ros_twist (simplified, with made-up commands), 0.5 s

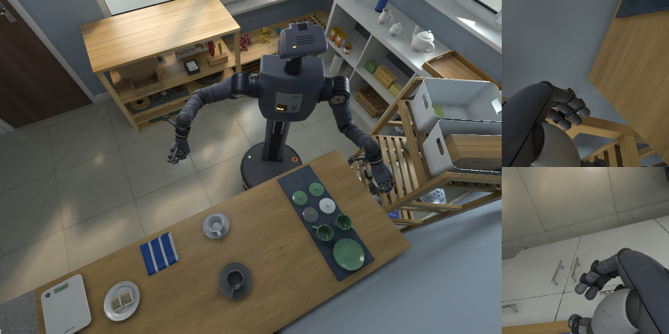R 381 -560 152, 86 -40 -33, -29 14 -95, 24, tips 15 27 125, 23 66 125, 6 67 125, -10 40 66, -21 39 59. L 425 490 96, 11 47 -87, -97 -16 -20, 54, tips 15 -13 124, 21 -84 126, 4 -80 126, -12 -81 122, -28 -77 109. Base. Camera 927 -140 1201, -45 -2 -89, -6 100 1

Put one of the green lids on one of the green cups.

right_twist: {linear: {x: 0.000, y: 0.000, z: 0.000}, angular: {x: 0.00, y: 0.00, z: 0.00}}
right_gripper: {position: 0.024}
right_thumb: {thumb_x: 0.000, thumb_y: 0.000, thumb_z: 0.000}
right_index: {index_x: 0.000, index_y: 0.000, index_z: 0.000}
right_middle: {middle_x: 0.000, middle_y: 0.000, middle_z: 0.000}
right_ring: {ring_x: 0.000, ring_y: 0.000, ring_z: 0.000}
right_little: {little_x: 0.000, little_y: 0.000, little_z: 0.000}
left_twist: {linear: {x: 0.024, y: -0.150, z: 0.002}, angular: {x: -0.09, y: 0.20, z: -0.68}}
left_gripper: {position: 0.038}
left_thumb: {thumb_x: 0.000, thumb_y: -0.007, thumb_z: -0.001}
left_index: {index_x: 0.000, index_y: 0.010, index_z: -0.001}
left_middle: {middle_x: 0.000, middle_y: 0.005, middle_z: -0.001}
left_ring: {ring_x: 0.000, ring_y: 0.004, ring_z: 0.000}
left_little: {little_x: 0.000, little_y: 0.000, little_z: 0.000}
cmd_vel: {linear: {x: 0.000, y: 0.000}, angular: {z: 0.000}}
